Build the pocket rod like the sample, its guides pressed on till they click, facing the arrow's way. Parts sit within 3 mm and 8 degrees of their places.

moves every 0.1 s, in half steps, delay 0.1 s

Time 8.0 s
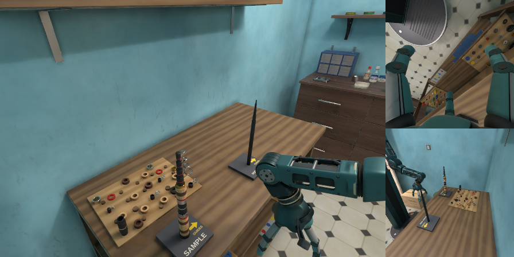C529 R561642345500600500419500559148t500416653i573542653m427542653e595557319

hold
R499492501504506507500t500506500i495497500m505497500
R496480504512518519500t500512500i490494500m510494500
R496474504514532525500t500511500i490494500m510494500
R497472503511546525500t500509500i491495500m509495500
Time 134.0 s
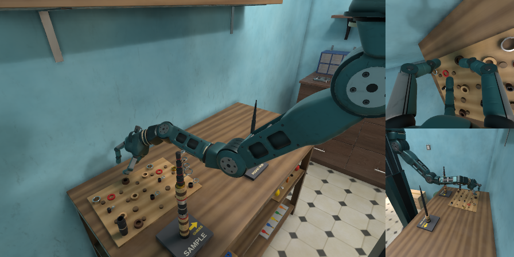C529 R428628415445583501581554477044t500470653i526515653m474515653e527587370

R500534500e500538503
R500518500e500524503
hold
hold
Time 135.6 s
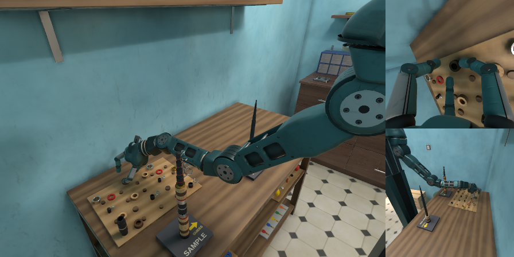C529 R425640415445583501581554477044t500470653i526515653m474515653e523591372

R487518501500500500500
hold
R497504500
hold
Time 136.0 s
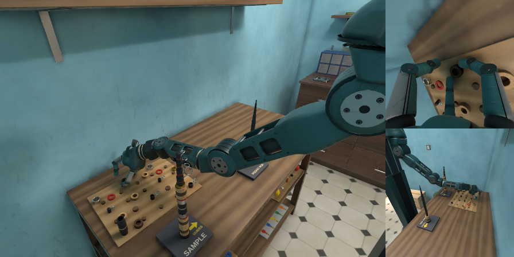C529 R423643415444583501581554477043t500470653i526515652m474515653e521588373

hold
R501504499t500504500i499499501m503498500
R501506499t500509500i494496501m508496500
R501508499t500504499i498499500m503498499
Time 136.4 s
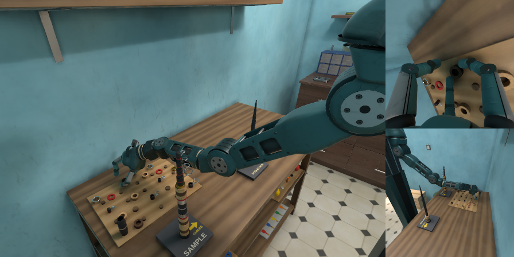C529 R423643415444583501581554477040t500472653i524514652m475514653e521588373

R499508499t500505498i495497498m507496497
Rt500505498i494497498m508496497
hold
R501496499i495497499
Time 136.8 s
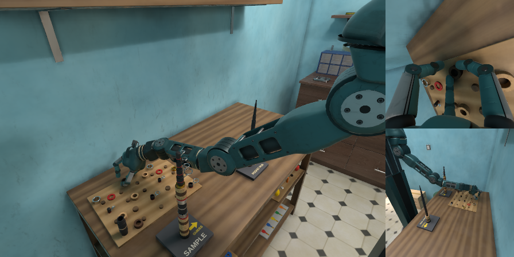C529 R423644415444583501581554477028t500480651i520511651m479512652e520587374

R501488499
R500478500
R500472500
R500474500
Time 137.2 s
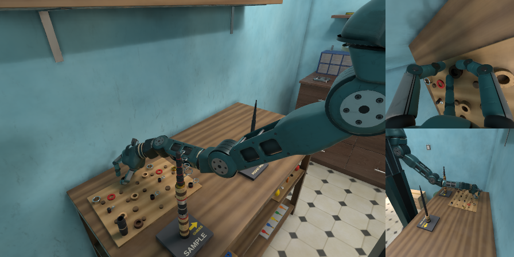C529 R423640415445583500581554477027t500481651i520512652m480512652e521589373

R500478500
R500486500
hold
hold
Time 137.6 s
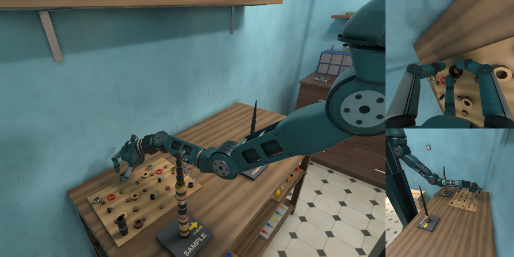C529 R423637415445583500581554477027t500481651i520512652m480512652e522590372

hold
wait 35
R510482502
R524464506
R541454506
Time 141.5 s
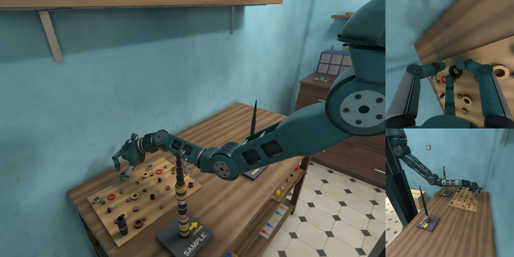C529 R424634415444583501581554477027t500481651i520512652m480512652e523590372

R553446508
R567440512
R577438514501500499500
R584438513
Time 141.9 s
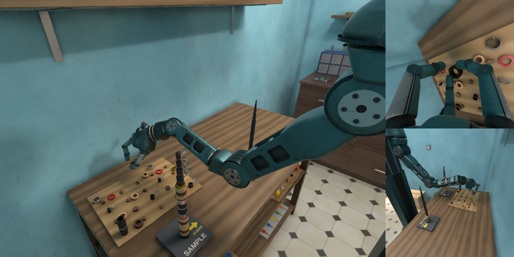C529 R437622418444583501581554477027t500481651i520512652m480512652e531597371

R587440513
R590440516
R590442516501498499500
R590442516
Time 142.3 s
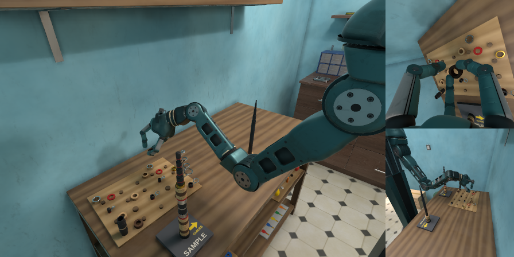C529 R459607421445583502581554478027t500481651i520512652m480512652e542602372

R591442515
R591444515500500500500
R593446516501500499500
R593446516
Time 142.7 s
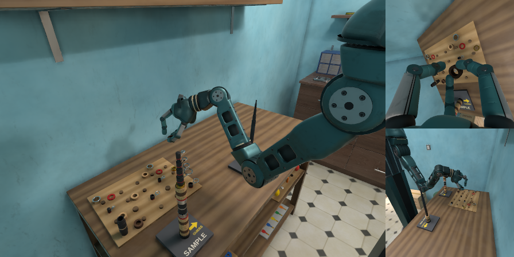C529 R476597424445583503581555478027t500481651i520512652m480512652e547602375

R593446516
R592446519501498499500
R594446518
R594448518
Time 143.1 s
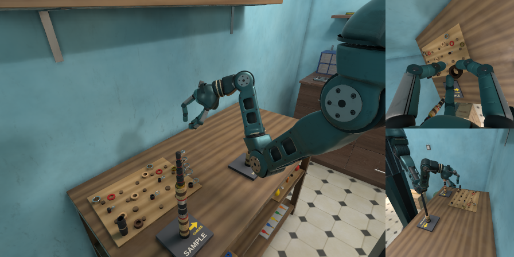C529 R496585427445584504581554479027t500481651i520512652m480512652e554600383

R594448518
R594448518501500499500
R595450516503500500500
R595452516
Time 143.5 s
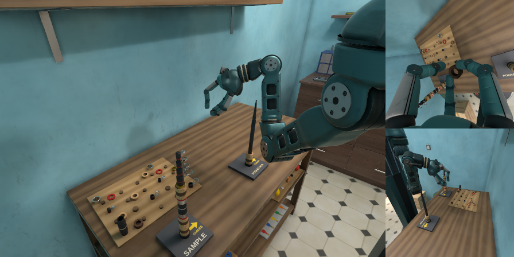C529 R517574431445584505581554479027t500481651i520512652m480512652e565594392

R595454516
R594458515501498499500
R590462516
R580468514
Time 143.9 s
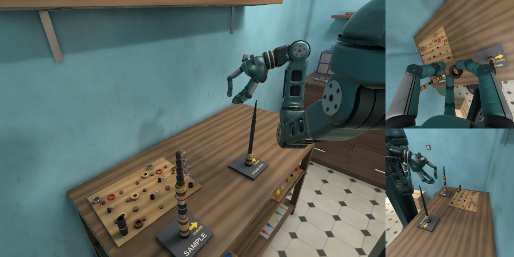C529 R538564434445583506581555480027t500481651i520512652m480512652e579587400

R566476511
R551488508
R538500506
R525510504
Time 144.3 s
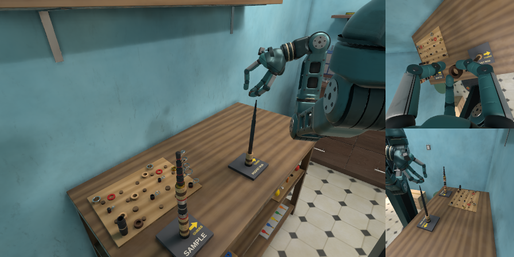C529 R552560437445583506581555481027t500481651i520512652m480512652e591581402

R517518504
R507532502
R503546500
R500560500
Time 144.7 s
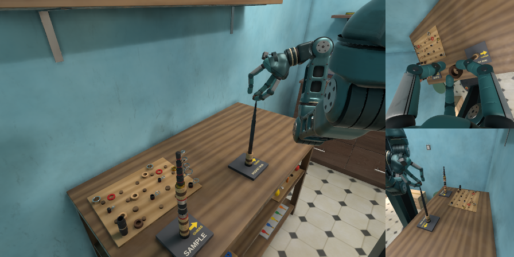C529 R555567437445583505581555481027t500481651i520512652m480512652e591585399

R500568500
R499564499
R499556499
R500546500
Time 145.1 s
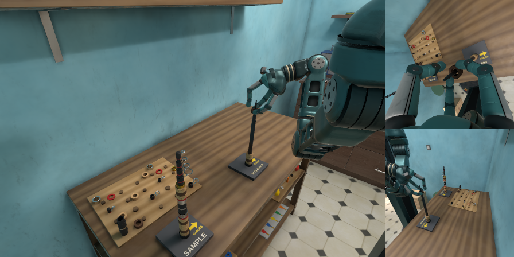C529 R555579437445583506581555481027t500481651i520512652m480512652e589592393

R499538501
R499532501494500500500
R501530501490500501500
R501536501490500501500
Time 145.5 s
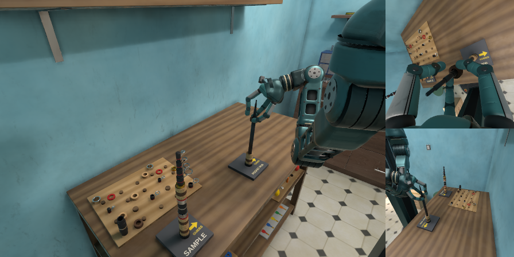C529 R555588437445583502581554479027t500481651i520512652m480512652e587597388

R501544501493502501500
R500550503494500500500
R500550503494500500500
R500552500
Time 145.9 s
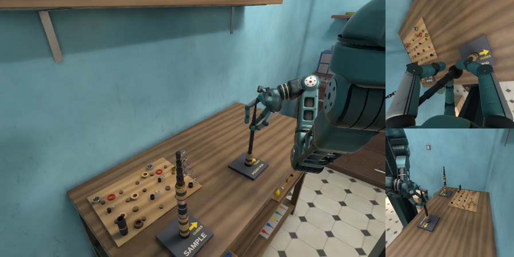C529 R555597438445583498581553476027t500481651i520512652m480512652e586599385

R500552500
R500552500497500500500
R500554503
R499556501497500500500
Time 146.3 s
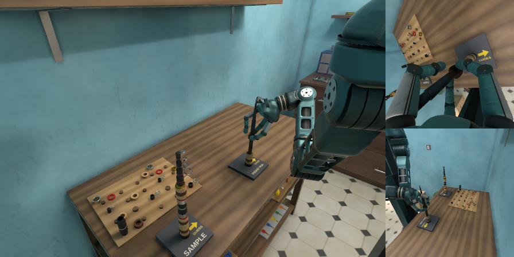C529 R555609438444583497581553475027t500481651i520512652m480512652e585602380

R500558500
R500558500
R500554500
R500542500
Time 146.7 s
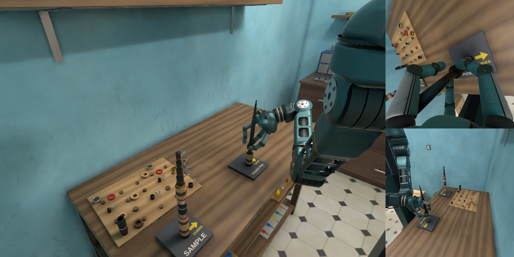C529 R555621438444583496581553474027t500481651i520512652m480512652e584605376

R500528500
R500514500
hold
hold
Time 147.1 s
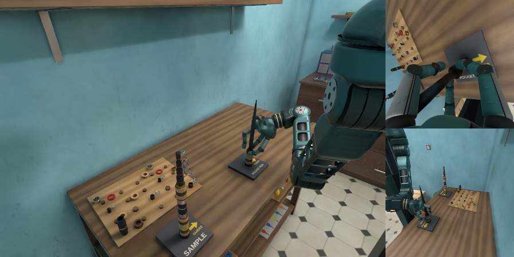C529 R555626438444583496581553474027t500481651i520511652m480512652e583606374

hold
hold
hold
hold
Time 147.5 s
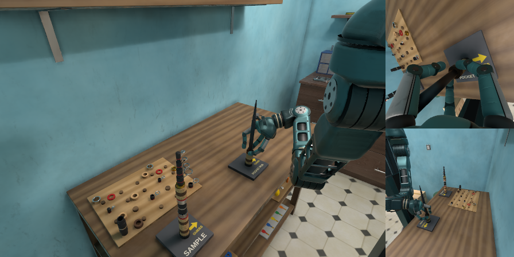C529 R555626438445583496581553474027t500481651i520511652m480512652e583606374

hold
hold
hold
hold
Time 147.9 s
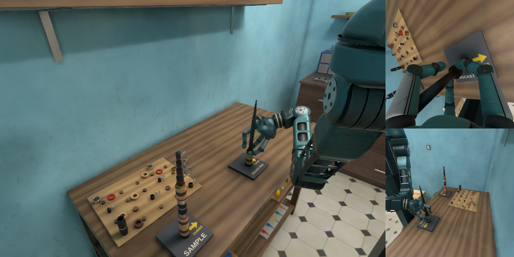C529 R555626438445583496581553474027t500481651i520511652m480512652e583606374

hold
hold
hold
hold
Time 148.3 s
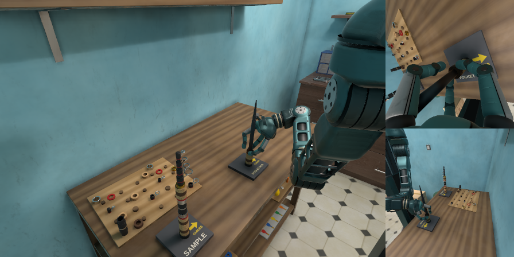C529 R555626438445583496581553474027t500481651i520511652m480512652e583606374

hold
hold
hold
hold
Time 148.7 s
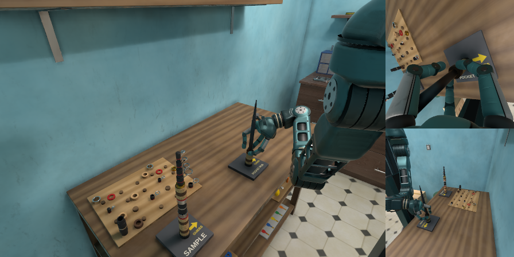C529 R555626438445583496581553474027t500481651i520511652m480512652e583606374

hold
hold
hold
hold
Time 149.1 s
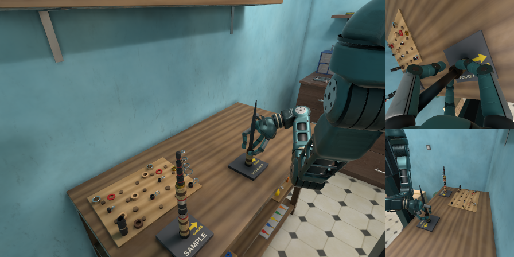C529 R555626438445583496581553474027t500481651i520511652m480512652e583606374

hold
hold
hold
hold
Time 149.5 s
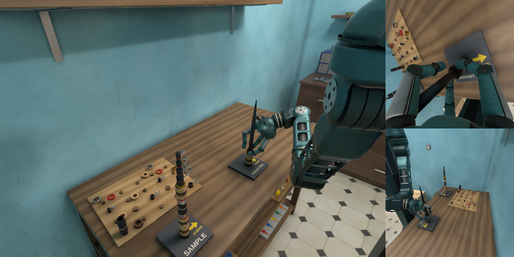C529 R555626438445583496581553474027t500481651i520511652m480512652e583606374

hold
hold
hold
hold
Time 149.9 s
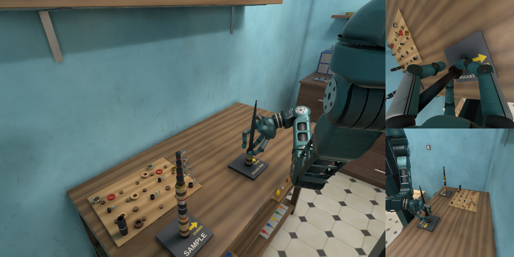C529 R555626438445583496581553474027t500481651i520511652m480512652e583606374

hold
hold
hold
hold
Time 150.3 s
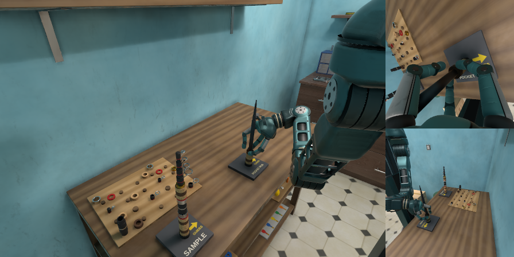C529 R555626438445583496581553474027t500481651i520511652m480512652e583606374

hold
hold
hold
hold
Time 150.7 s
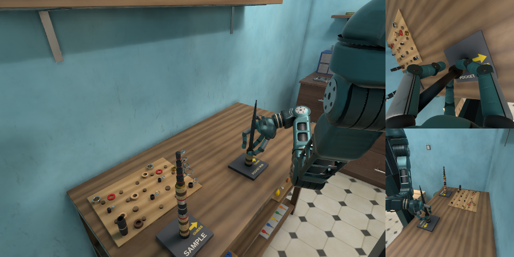C529 R555626438445583496581553474027t500481651i520511652m480512652e583606374

hold
hold
hold
hold
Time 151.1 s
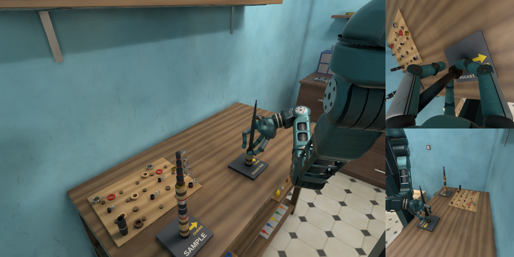C529 R555626438445583496581553474027t500481651i520512652m480512652e583606374

hold
hold
R500500500i495497498m506497498
Rt500496501i499499499m502499499
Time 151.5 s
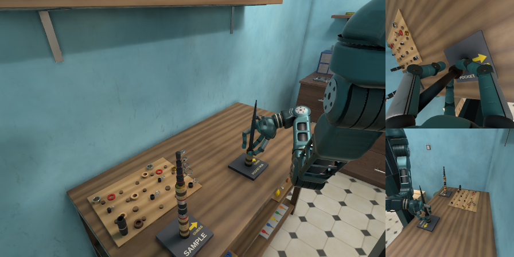C529 R555626438445583496581553474027t500481651i520512652m480512652e583606374

R500498500t500491502i504502500m497502500
R501496501t500489502i506504501m494503501
R506490503t500492501i506504501m494503500
R511480506m496502500
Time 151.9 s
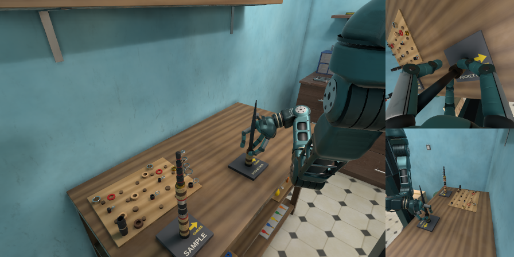C529 R555625438445583496581553474041t500471653i525514652m475515653e584606375

R523466511i502501500
R533456516
R540454518
R541454522501502499500
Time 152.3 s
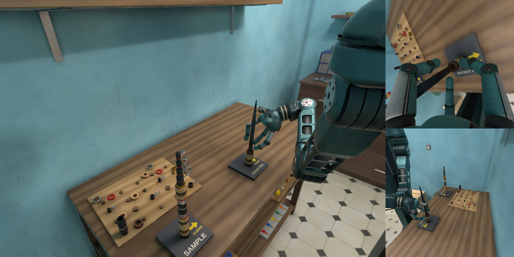C529 R562617441445583496581553474045t500470653i527515652m473516652e588602380

R540450529507506496500
R535444539514510495500
R523432549519512494500
R512422559522514491500
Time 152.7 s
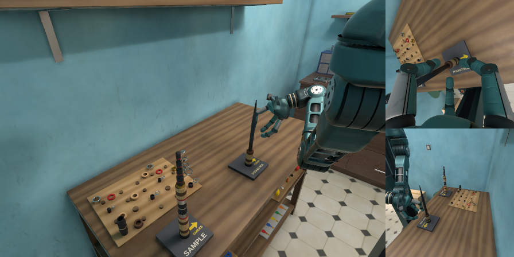C529 R569607448447585505581553474045t500470653i527515652m473516652e591598385

R493418561525514491500
R473420559524516494500
R450424553524516497500
R434430543521514500500
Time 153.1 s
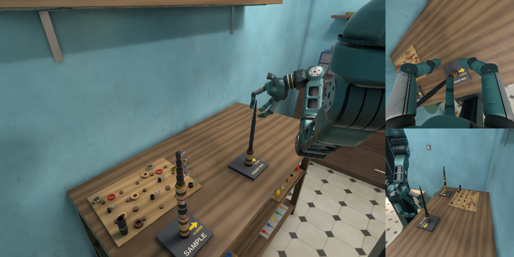C529 R566589462453585526581553474045t500470653i527515652m473516652e592591393

R419440533520510504500
R408454521517508507500
R399470507514506509500
R394486493509504513500
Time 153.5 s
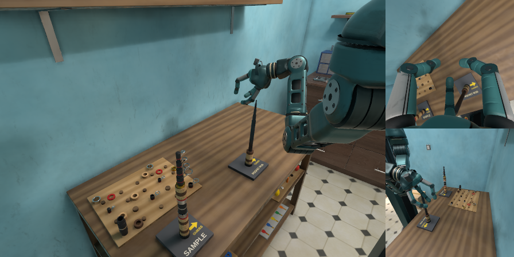C529 R548577468453579540577558475045t500470653i527515652m473516652e583590397

R395502482505502514500
R397514475502502514500
R400526466498502513500
R406534461495502512500
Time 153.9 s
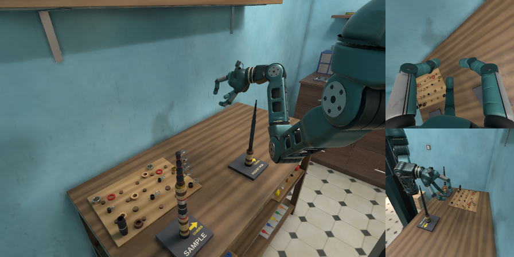C529 R525578464447573543571566475045t500470653i527515652m473516652e571595392

R410540457494502511500
R413546454491502511500
R416552455490502509500
R419556452490502509500
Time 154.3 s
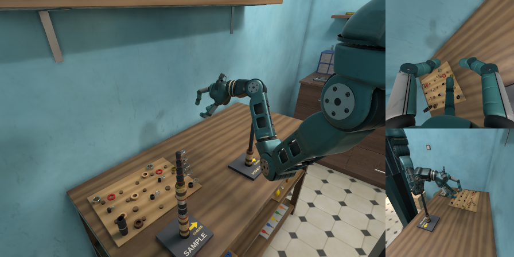C529 R503589454441571539564570469045t500470653i527515652m473516652e561604378

R420558450490500507500
R423558451488500505500
R426560451489500502500
R428562449489500502500
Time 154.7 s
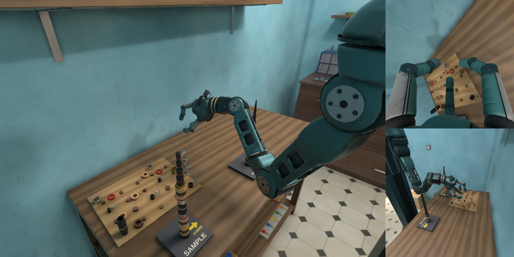C529 R488600444439571534561570464045t500470653i527515652m473516652e557608370

R426564451490500501500
R427566452492498500500
R427566452492498497500
R429566454492498497500
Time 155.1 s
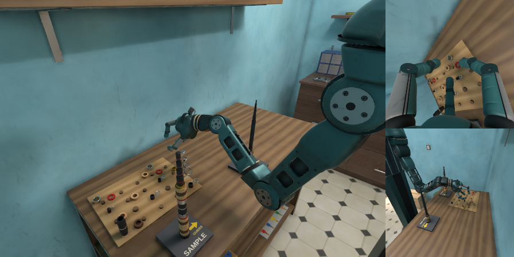C529 R472614433439574528562567459045t500470653i527515652m473516652e554610362

R428564459492496494500
R430562467492494491500
R435552475492494491500
R446542482492494491500
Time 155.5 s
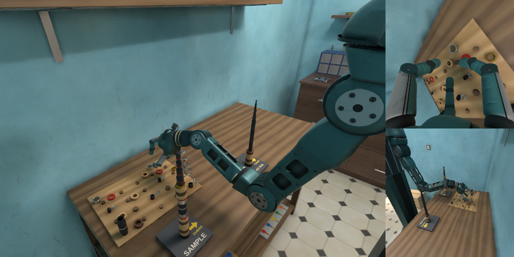C529 R456628425442579522567561457045t500470653i527515652m473516652e548609360

R455532489492494491500
R466522495493494493500
R483510499m501500500
hold
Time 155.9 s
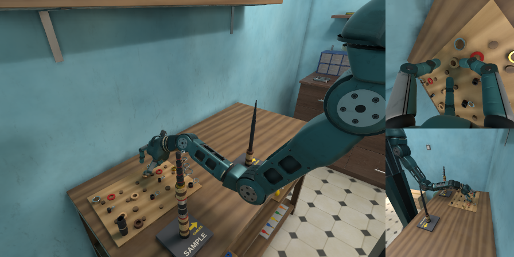C529 R447635423447583515572554457045t500470653i527515652m473516652e540605363

R500500500
hold
hold
R493512501
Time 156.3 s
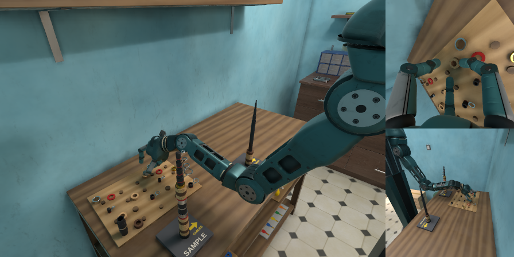C529 R447635423446583515572554457044t500470653i527515652m474515652e540605363

R484524503499500499500
R480530505
R480528505
R484526503
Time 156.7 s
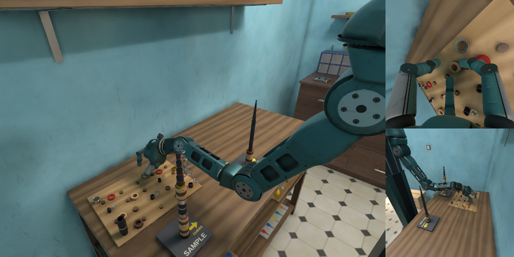C529 R443641424447584514573553457044t500470653i527515652m474515652e537603365

R489518502
R494508503
hold
hold
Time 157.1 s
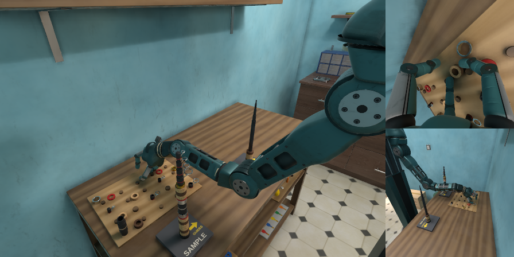C529 R442643424447583515572554457044t500470653i526515652m474515652e536602366

R500506500t500503500i499499501m502499500
Rt500509500i494497501m507496500
R499508499t500511500i491495501m510494500
R499508499t500503499i497498499m504497499
R499506499t500504498i495497498m507496497
